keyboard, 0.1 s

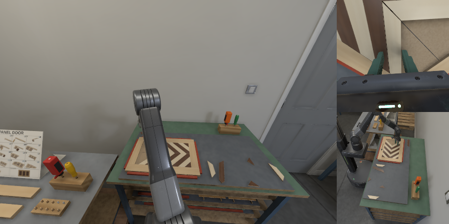R -113 662 681, 0 100 0, -73 0 -68, 39. Base. Camera 1517, 0 47 88, 100 0 0

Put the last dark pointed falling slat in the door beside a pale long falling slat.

> a6 r5 w16 q4
